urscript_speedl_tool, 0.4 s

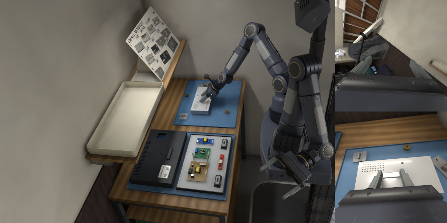R -7 1310 1623, -68 71 19, 26 0 97, 49. L 207 997 707, -87 7 -48, -47 -35 81, 110. Base. Camera 1370, -11 65 76, 98 17 0

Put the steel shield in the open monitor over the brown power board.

speedl(in_tool([0.028, 0.001, -0.029, 0.00, 0.00, 0.00]), a=5) # right
rq_move(164) # right
speedl(in_tool([0.000, 0.000, 0.000, 0.00, 0.00, 0.00]), a=5) # left
rq_move(0) # left
set_base([0.000, 0.000, 0.000])
